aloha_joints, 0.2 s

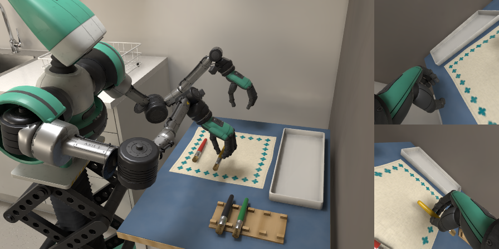R joints 86 9 -85 95 40 -92 86, 508 98 74, 0 0 -100, 100 -5 0, 10, tips 16 32 125, 21 58 126, 4 57 126, -13 53 122, -27 53 109. L joints 37 24 15 102 31 -99 -16, 553 377 111, -1 0 -100, -98 18 1, 44, tips 15 -18 124, 21 -76 125, 4 -76 125, -12 -77 122, -28 -79 109. Torso joints 205. Base. Camera 605 -842 705, -19 85 -49, 98 19 -6
[0.654, 0.414, 0.269, 1.780, 0.548, -1.736, -0.284, 0.45, 0.015, -0.018, 0.124, 0.021, -0.076, 0.125, 0.004, -0.076, 0.125, -0.012, -0.077, 0.122, -0.028, -0.079, 0.109, 1.505, 0.153, -1.481, 1.654, 0.691, -1.602, 1.498, 0.10, 0.016, 0.032, 0.125, 0.021, 0.058, 0.126, 0.004, 0.057, 0.126, -0.013, 0.053, 0.122, -0.027, 0.053, 0.109, 0.205, 0.000, 0.000, 0.000]

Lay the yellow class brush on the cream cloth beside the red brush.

[0.652, 0.414, 0.269, 1.778, 0.548, -1.734, -0.285, 0.46, 0.015, -0.017, 0.124, 0.021, -0.076, 0.125, 0.004, -0.076, 0.125, -0.012, -0.077, 0.122, -0.028, -0.079, 0.109, 1.523, -0.045, -1.519, 1.546, 0.701, -1.647, 1.585, 0.00, 0.015, 0.046, 0.121, 0.020, 0.050, 0.123, 0.004, 0.054, 0.124, -0.012, 0.050, 0.121, -0.027, 0.053, 0.109, 0.205, 0.000, 0.000, 0.000]
